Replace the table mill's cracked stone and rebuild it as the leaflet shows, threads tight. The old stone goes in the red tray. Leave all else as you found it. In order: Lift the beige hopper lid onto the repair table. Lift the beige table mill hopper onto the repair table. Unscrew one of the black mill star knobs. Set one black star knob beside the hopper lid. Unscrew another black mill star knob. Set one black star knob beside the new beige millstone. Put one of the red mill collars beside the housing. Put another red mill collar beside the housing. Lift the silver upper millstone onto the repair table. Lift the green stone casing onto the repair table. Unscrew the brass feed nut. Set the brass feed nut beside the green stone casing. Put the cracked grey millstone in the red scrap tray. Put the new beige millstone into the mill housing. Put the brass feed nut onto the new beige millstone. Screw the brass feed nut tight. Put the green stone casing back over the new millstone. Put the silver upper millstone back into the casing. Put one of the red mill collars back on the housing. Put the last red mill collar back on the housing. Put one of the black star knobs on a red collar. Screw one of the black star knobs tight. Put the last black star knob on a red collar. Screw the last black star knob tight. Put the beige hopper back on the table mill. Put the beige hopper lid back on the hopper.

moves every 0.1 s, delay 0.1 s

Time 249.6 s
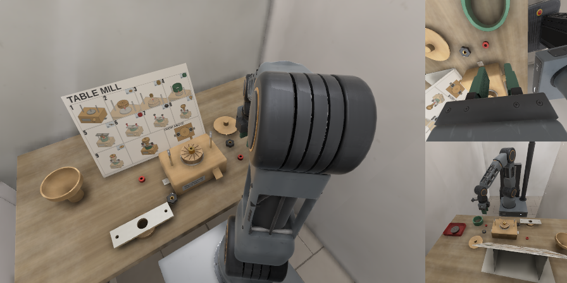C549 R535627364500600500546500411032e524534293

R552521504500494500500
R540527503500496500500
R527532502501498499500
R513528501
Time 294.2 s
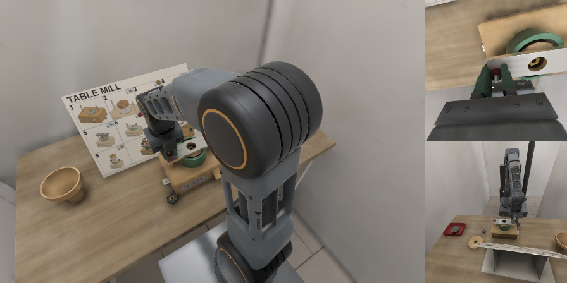C549 R466628349500600500586500552021e511535293

hold
hold
R500501500
hold
hold
R500501500500500500524
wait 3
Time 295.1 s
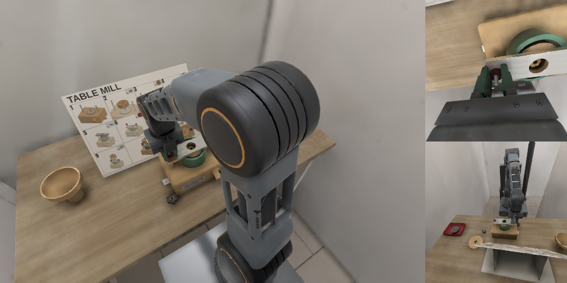C549 R466629349500600500586500552025e511535293

hold
hold
hold
hold
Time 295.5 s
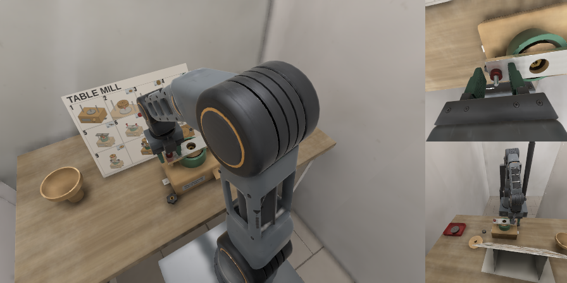C549 R466629349500600500586500552045e511535293

R500494498500501500500
R500484494501503500500
R500484483504512500500
R500495468509525500500
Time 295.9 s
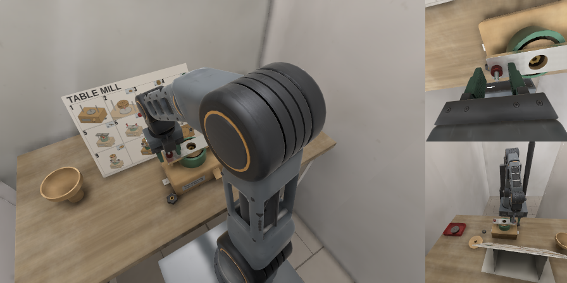C549 R466624347500600501588499548045e515534288

R499503460512533500500
R499505458513536502500
R499510463512532504500
R500517471509524504500
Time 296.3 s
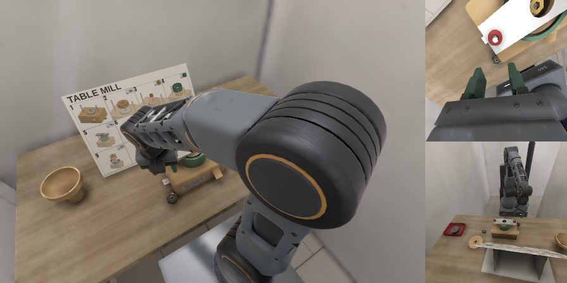C549 R466627329504598521600497496045e524533279

R500525481505515502500
R500532491
R499535498
R500535500500500501500
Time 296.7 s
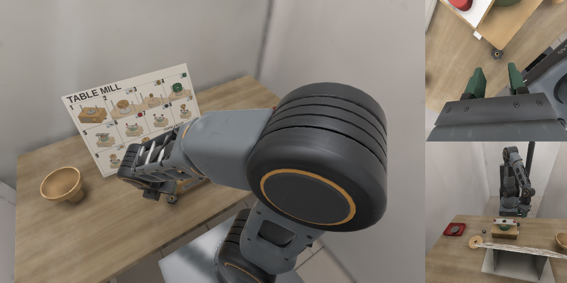C549 R466638324505597525598499482045e518533282

R500532500
R500526500
R500518500
R500508500
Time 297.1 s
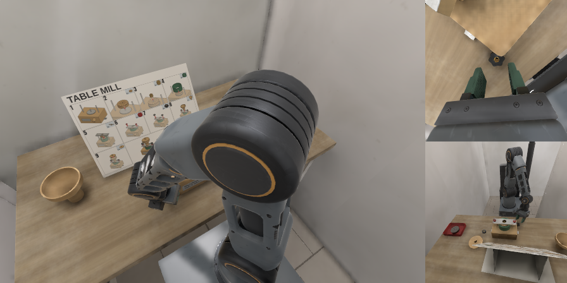C549 R466651324505597525598500482045e508535287

hold
hold
hold
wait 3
R502506502
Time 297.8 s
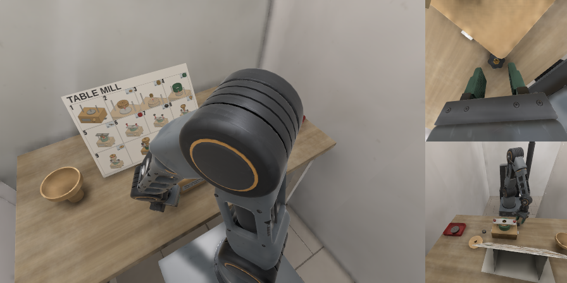C549 R466652324504597526598500482045e508535288

R503513504
R502515504
R501513503
R501508502
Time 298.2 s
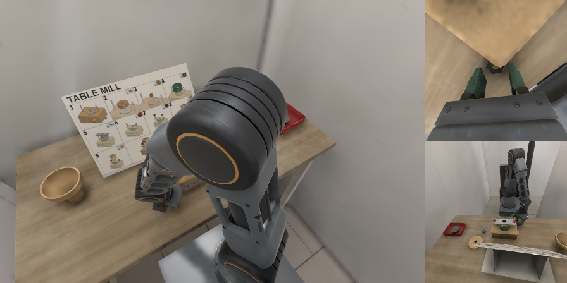C549 R467657325504597525598500482045e502536291

hold
R500500500
hold
hold
R500502501
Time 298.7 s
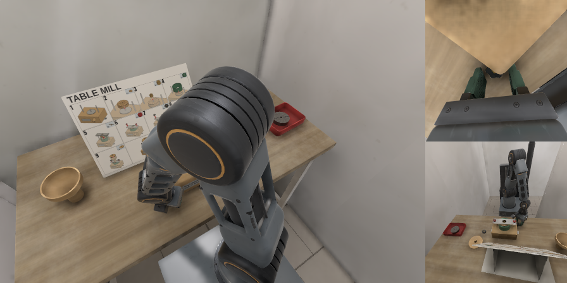C549 R467658325504597526598500482045e502537292

R500504501
R500505501
R500504501
R500503501
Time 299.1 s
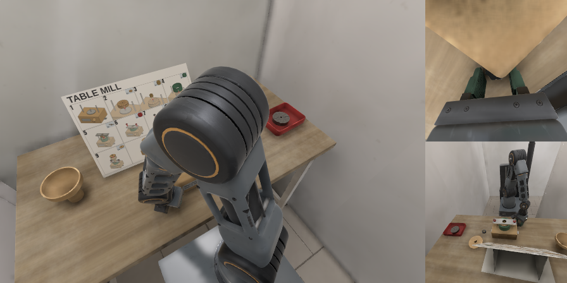C549 R467660326505597526598500482045e500537293

R500501501
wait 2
R500500500500500500460
R500500500500500500460
R500500500500500500460
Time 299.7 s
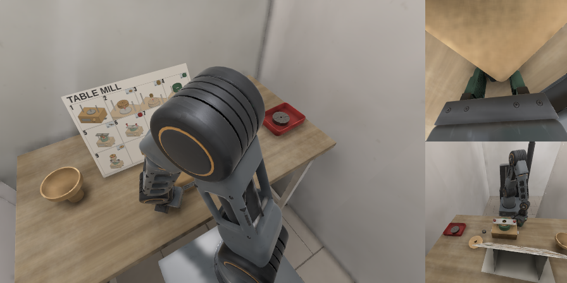C549 R467660326504597526598500482045e499537293

hold
R500500500500500500460
R500500500500500500467
hold
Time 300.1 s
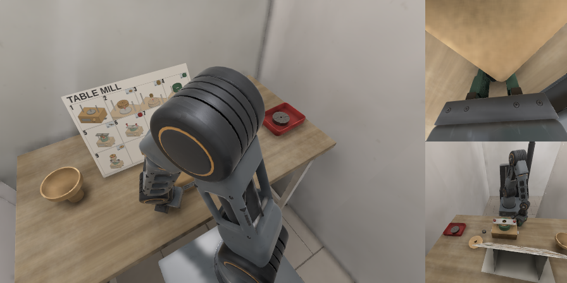C549 R467660326504597526598500482031e499537293

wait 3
R500491500
R499484498
R490485488
R478490477500499500500
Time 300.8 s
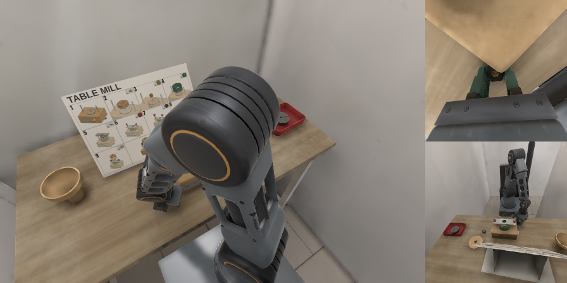C549 R463655322504597526598500483031e503536290

R470496470499497500500
R470501469499497500500
R479508478
R489513489
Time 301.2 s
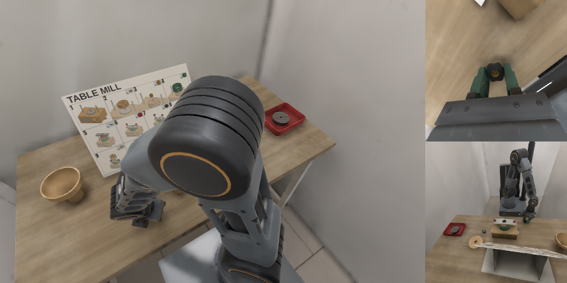C549 R454655312504597526599500486031e498537287

R497510497
hold
hold
R500500500
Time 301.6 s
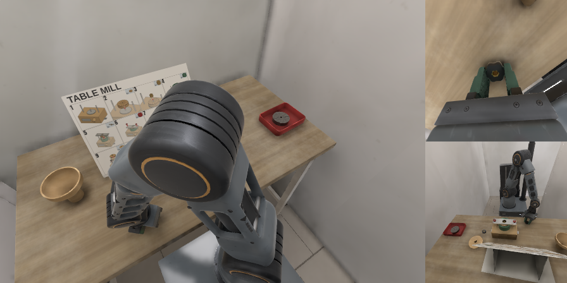C549 R453658311504597525599500485031e495538287

hold
R500501500
R500502500
R500502500
R500502500
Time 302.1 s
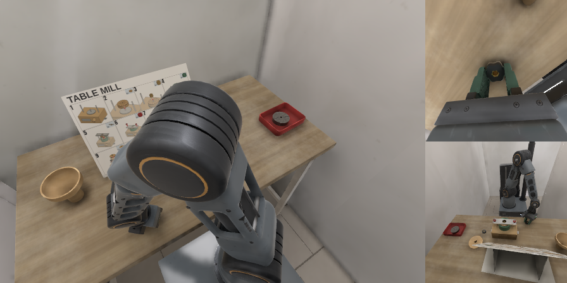C549 R453659311504597525599500485031e494538287

R500502500
R500502500
R500502500
R500503500
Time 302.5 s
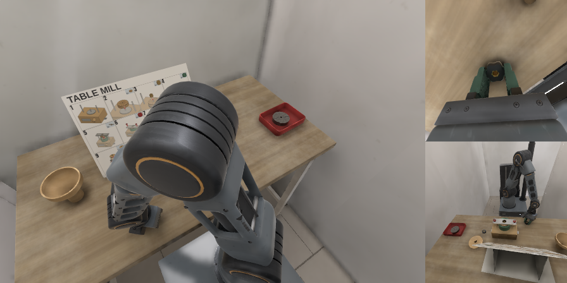C549 R453660311504597525599500486031e493539288

R500503500
R500502500
R500500500
hold
hold
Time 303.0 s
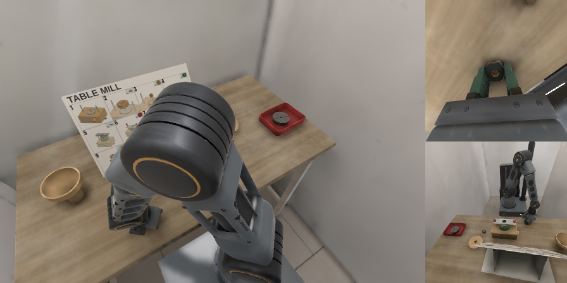C549 R453660311504597525599500486031e493539288

hold
hold
hold
R500500500500500500516
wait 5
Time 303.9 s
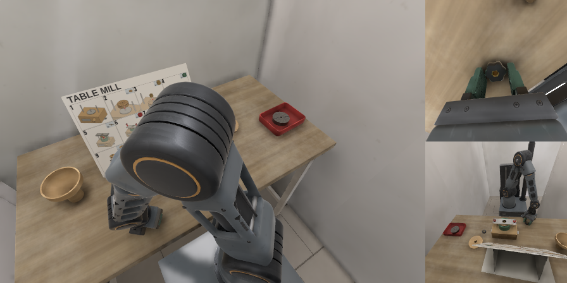C549 R453660311504597525599500486047e493539288

R500497500
R500489499
R500483498499500500500
R500482499495499501500
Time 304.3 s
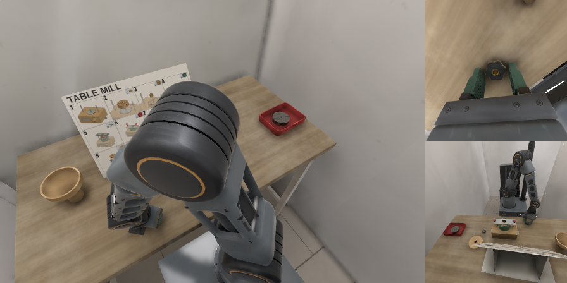C549 R453656311504597525599500486047e497537287

R500486502490500501500
R502491505483500502500
R501495505481500503500
R500497503488500502500
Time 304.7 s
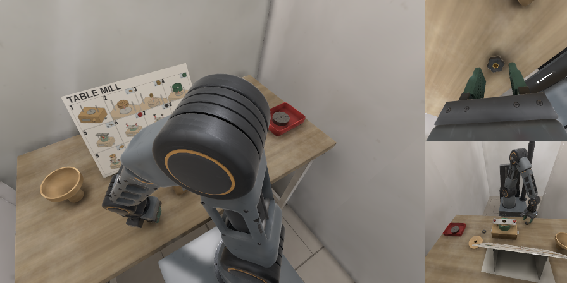C549 R453652312501600503599500486047e502536289

hold
hold
hold
hold
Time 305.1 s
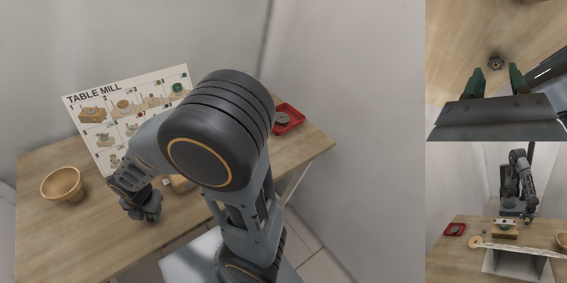C549 R453651312500600500599500486047e502536289

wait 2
R500506500500499500500
R500512500
R500509500500499500500
hold
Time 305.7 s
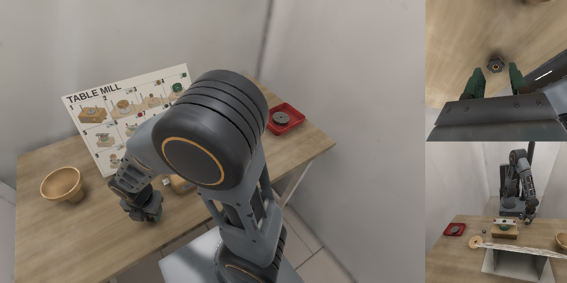C549 R453655312500600499599499487047e499537291

R500500500
hold
hold
hold
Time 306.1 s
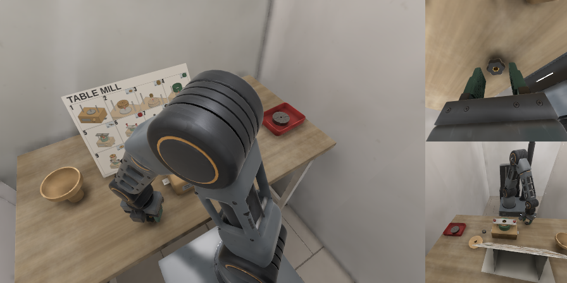C549 R453655312500600500599500487047e499537291

R500509500
R499518500500501500500
R499519500
R500514500
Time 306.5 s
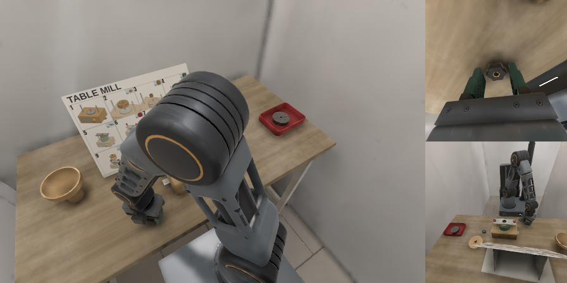C549 R452661312500600500599500486047e494539293

R501507500
hold
R500500500
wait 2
R500500500500500500460
R500500500500500500460
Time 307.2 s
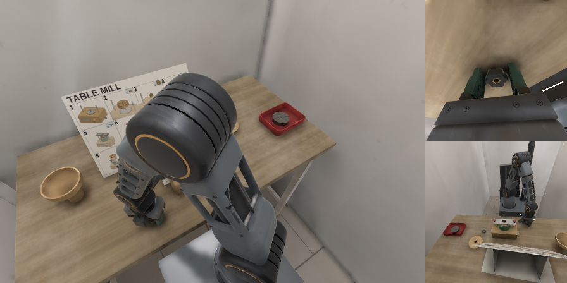C549 R452662312500600500599500486047e492540294

R500500500500500500460
hold
hold
R500500500500500500460
hold
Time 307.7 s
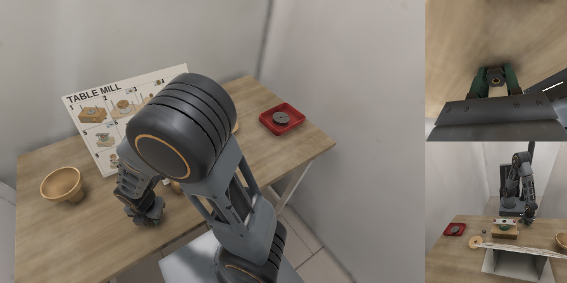C549 R452662312500600500599500486032e492540294

hold
R500495501
R500486501
R501477503501498500500
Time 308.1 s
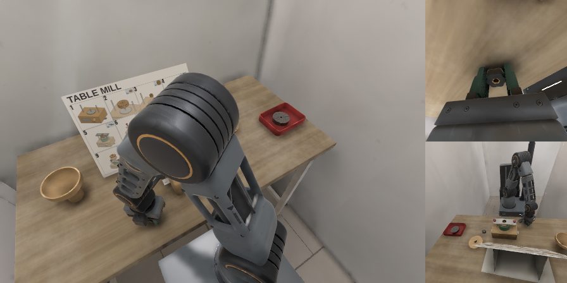C549 R452660312500600500599500486032e495539293

R503472506500495500500
R504473509500486500500
R504477511500471500500
R504481512500460500500
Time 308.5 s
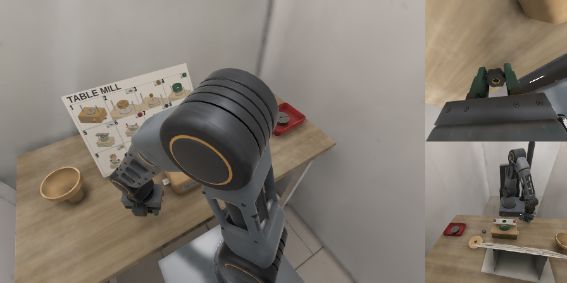C549 R454648316500600500599500511032e504536289

R505483514500456499500
R505483515501454499500
R505483515501453500500
R506484516500452500500
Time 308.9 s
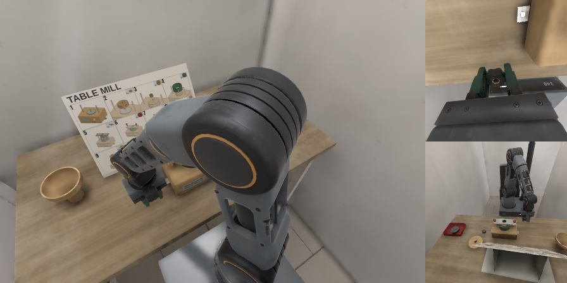C549 R456640323500600500563500578032e509535288

R506484516500451500500
R506484515501450499500
R506484515501450499500
R505484516500450499500
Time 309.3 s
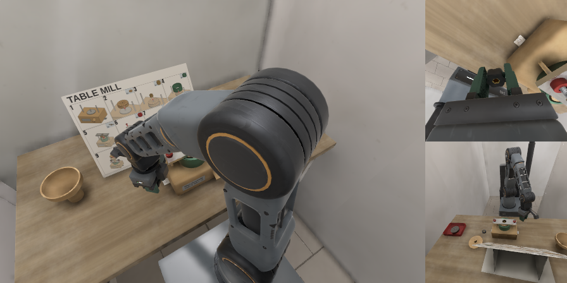C549 R458634329500600500502500600032e513534287

R505484516500449500500
R506484516500450500500
R506484516501450500500
R506484515501451500500
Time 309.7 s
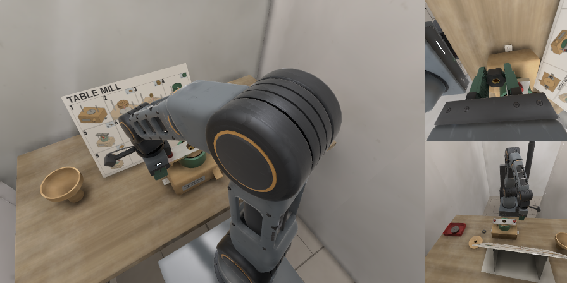C549 R461627336500600500432500573032e515534286

R506484515500452499500
R505484516500453499500
R505485516500454500500
R506486516500456500500
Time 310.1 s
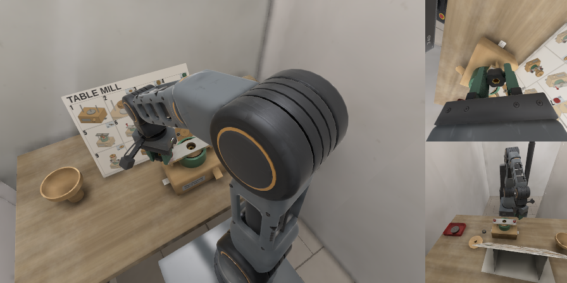C549 R463619344500600500400500503032e515534287

R507488517501458500500
R506496516501469500500
R504507511500485500500
R502511506
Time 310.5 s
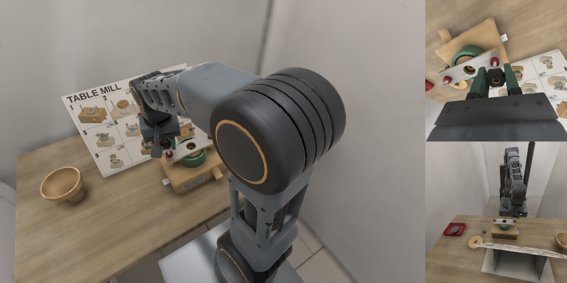C549 R465618349500600500406500466032e514534289

hold
R500501500
R500500500
hold
hold
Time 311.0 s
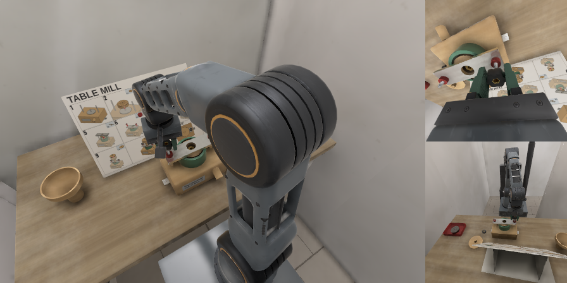C549 R466620350500600500406500466032e514534290

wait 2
R500501500
R500503500
R500505500
R500506500
R500506500
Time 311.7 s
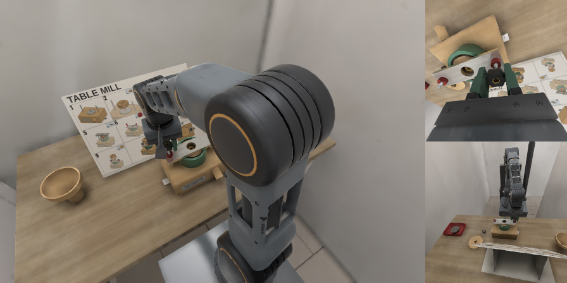C549 R466621350500600500406500466032e513534290

R500500500
hold
hold
hold
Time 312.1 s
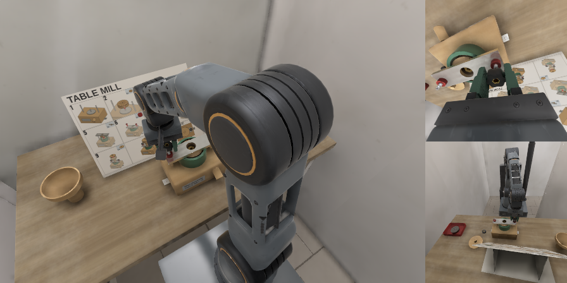C549 R466622350500600500406500466032e513534290

hold
hold
hold
R500501500
R500502500
R500503500
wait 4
R500503501
R501503500
hold
R500503499
R500503499500500499500
hold
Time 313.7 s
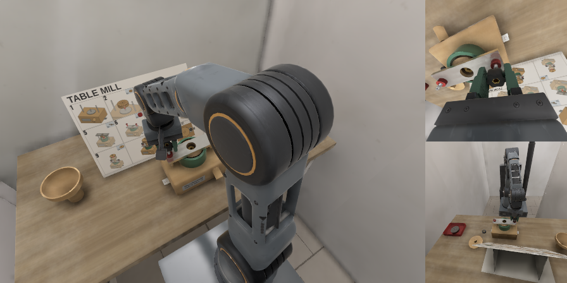C549 R466622350500600500406500466032e513534290

hold
R500501500
R500502500
R500503500
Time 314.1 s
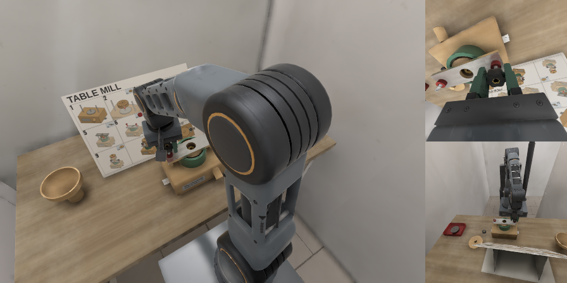C549 R466623349500600500406500466032e513534291

R500503500
R500503500
R500503500
R500503500
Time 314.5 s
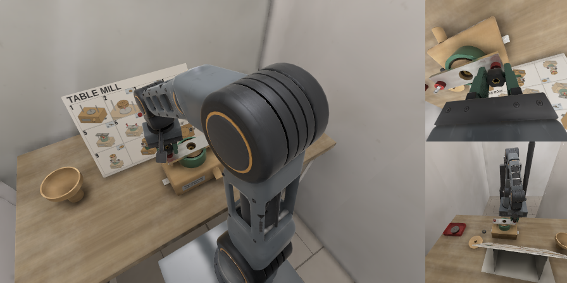C549 R466624349500600500406500466032e512535291

R499503500
hold
R500504500
hold
R500504500499500500500
R500503500
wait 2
R500500500500500500500
hold
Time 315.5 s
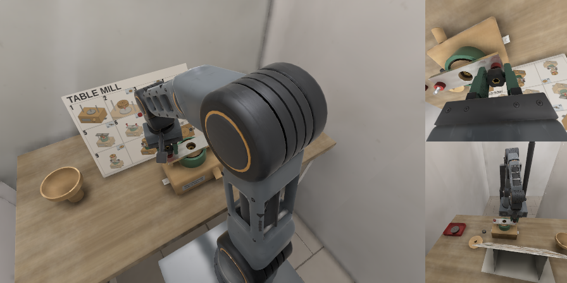C549 R466624350500600500406500466032e512535291

hold
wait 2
R500501500500524500500
R500501500500548500500
R500501500500557500500
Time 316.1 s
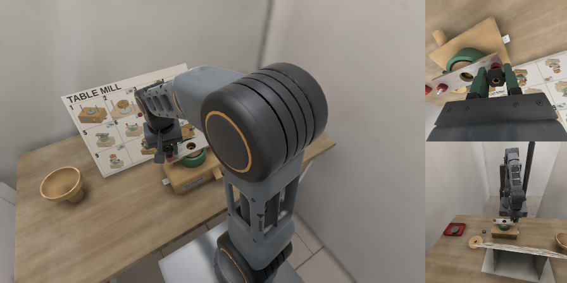C549 R466624349500600500400500491032e512535291

R499501500500557501500
R499501500500558501500
R499501501500558501500
R499501501500557501500
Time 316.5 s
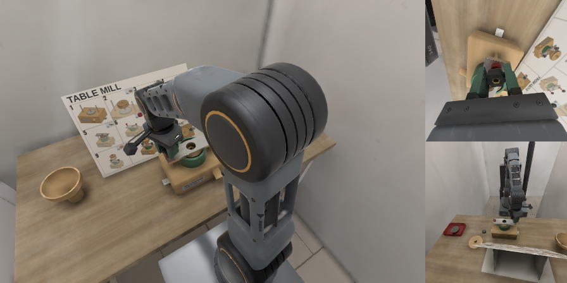C549 R466624349500600499437501578032e512535291

R499501501500557501500
R499501501500558501500
R499501501501557501500
R499501501501557501500
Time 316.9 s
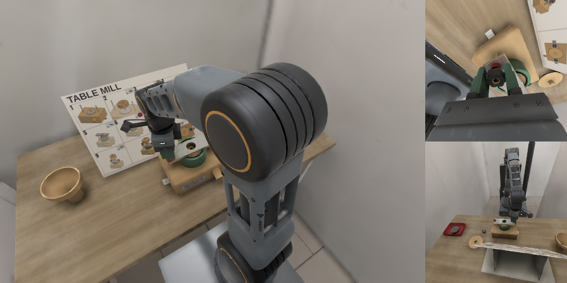C549 R466624349500600499508501600032e512535291

R499501501501558501500
R499501502501558501500
R499501502501557501500
R499501502501557501500
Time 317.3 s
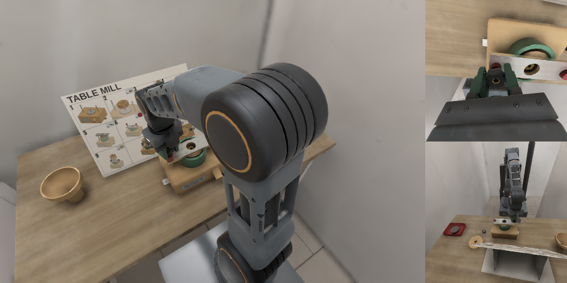C549 R466625349500600499587500549032e512535292

R499501502501558500500
R499501502501558500500
R500501502501557500500
R500501502501558500500
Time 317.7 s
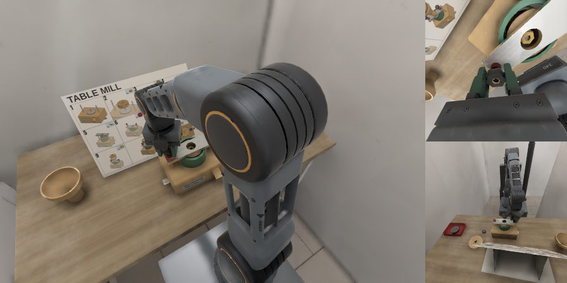C549 R466625349500600500597500475032e512535292

R500501502501558500500
R500501502501557500500
R500501502501557500500
R500501501501557500500
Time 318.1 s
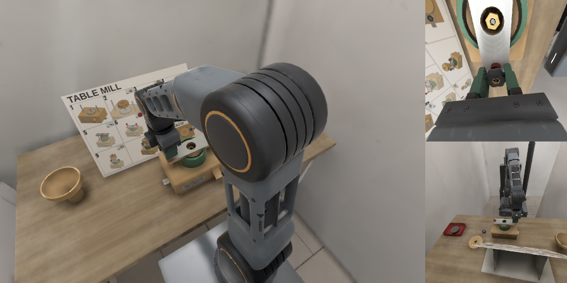C549 R466625349500600500533500406032e512535292

R500501501500553500500
R500501501500534500500
hold
hold
